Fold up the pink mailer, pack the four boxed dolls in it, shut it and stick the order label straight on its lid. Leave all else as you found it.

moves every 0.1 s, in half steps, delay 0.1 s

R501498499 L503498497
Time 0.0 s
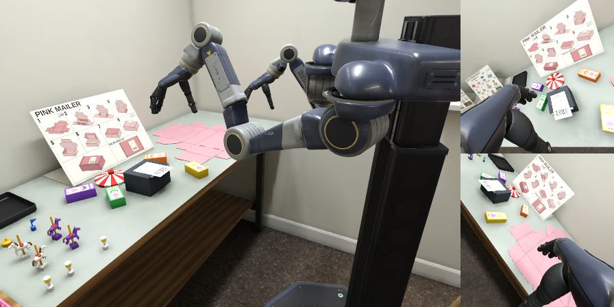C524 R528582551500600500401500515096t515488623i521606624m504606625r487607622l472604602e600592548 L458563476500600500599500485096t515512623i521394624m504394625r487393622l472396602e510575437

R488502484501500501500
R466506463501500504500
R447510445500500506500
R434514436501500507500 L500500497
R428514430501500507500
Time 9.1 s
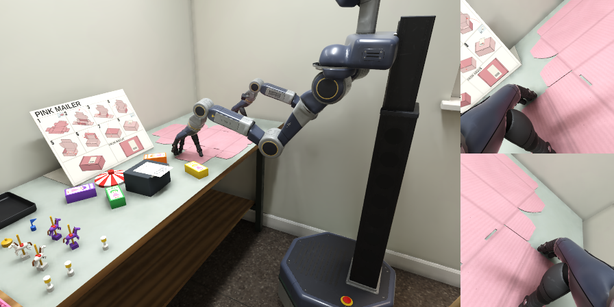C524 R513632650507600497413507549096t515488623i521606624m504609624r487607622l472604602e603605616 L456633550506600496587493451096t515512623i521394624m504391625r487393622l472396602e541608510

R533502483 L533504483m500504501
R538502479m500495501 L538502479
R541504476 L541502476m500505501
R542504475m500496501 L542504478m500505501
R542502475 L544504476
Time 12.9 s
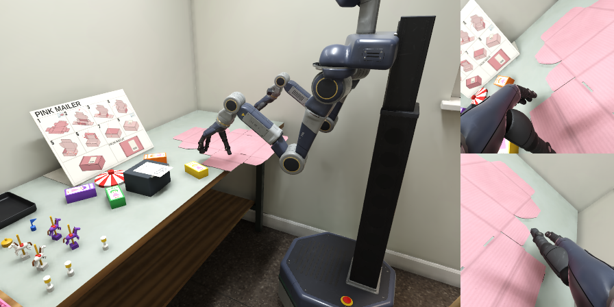C524 R542623634508600496414509550032t561600576i526642599m504651604r483640603l462618591e620617605 L485623533508600496587491451096t515512623i521394624m504394625r487393622l472396602e558619500

Rt492490513i502481516m501423519r503446519l502479512
Rt483484515i502476518m501395481r506405493l510436507
Rt477483512i502483511m501421444r506415451l516422474
Rt483489505i501489506m501469445r502458440l511449453
Rt490494501i500491504r501494464l507486460
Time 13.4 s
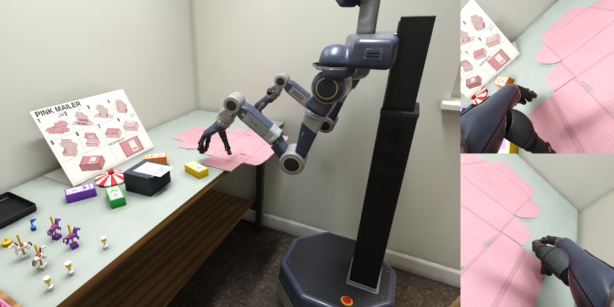C524 R542623634508600496414509550000t542585594i529618618m505543591r489544596l471551596e620617605 L485623533508600496587491451096t515512623i521394624m504394625r487393622l472396602e558619500

Rt498498499m500501493l502501483
Rt500498500m500500498r500501497
R498500483501498504500l501500498 L498490504505498493500t500497501i500502501m500501500r500502500l500501501
R497504452505498512500r500500499 L490474512511492482500t500489503i500506502m500503501
R494510422509498516500t499500500 L485464516517486474500t500497501i500501500m500501500r500504500l500502501
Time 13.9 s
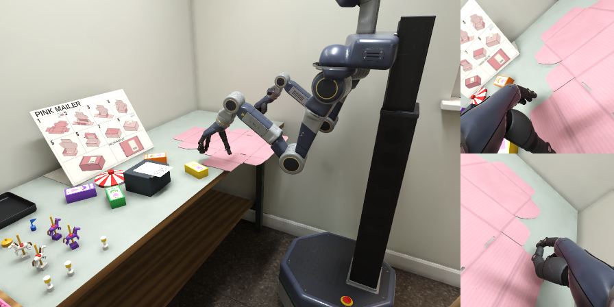C524 R542623632506600496413507549000t533578594i529610621m506540564r490538559l478537555e620617604 L485623534510599497587490451096t515512623i521395624m504394625r488394622l472396602e557618501

R490512403512496519500t499500500 L484460518520484471500t500485503i500508502m500507500
R488514395512496522500 L485460519521486470500t500501500i500501500m500502500r500503500
R488514392510496523500 L483460520521486470500t500498500r500502500l500502501
R491514392512496525500 L482462519520484471500t500488501i500501500m500502500r500504500l500504502e456458532
R491514392512496525500 L482464519520484471500t500501499i500496498m500504499l500501500
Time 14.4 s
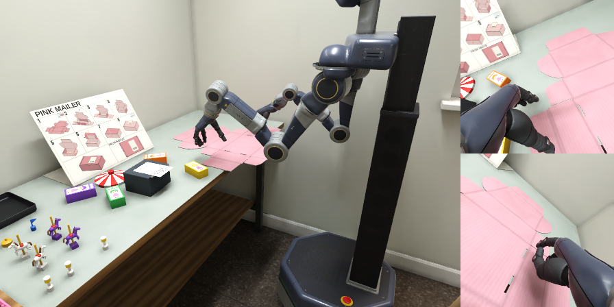C524 R538627607488599506412487546000t533578595i529610622m506540564r490538559l478537555e631623583 L481612540535592517588474460087t515504625i521404627m504398626r488399622l472398604e543609510

R489514393512496525500 L482468519520486471500t500504498i500495498r500504500l500503502
R489516393513496523500 L479476519520486471500t500507498m500503500
R489522396512496522500 L475484517518486470500t500500499i500501498m500504500r500504500l500504502
R490528403509496519500e532492476 L471490518520484471500t500493501i500496499r500502500
R494536422506498513500e519494485 L468498518520484471500t500480501i500503501m500506500r500502500l500502501
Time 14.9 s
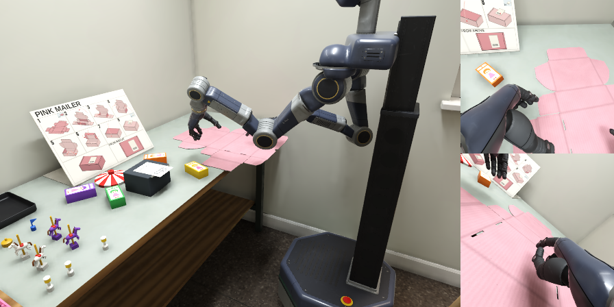C524 R534631578466593516416462540000t533578595i529610622m506540564r490538559l478537555e646622567 L476604546556573539583455466082t515502625i521405627m504404625r488404622l472403606e533598515

R498542448 L467504517520484471500t500498500i500500499m500503501r500503500l500502501
R500538470503500506500 L464506517520484471500t500503499i500507499m500504501r500505500l501504502
R501524489504500510500 L464508517520484471500t500506499m500502500
R503514500508500515500 L465510518520484471500t500500499i500505499m500504499r500504500l500504501
R503512503510500520500 L465514518520484471500i500502499
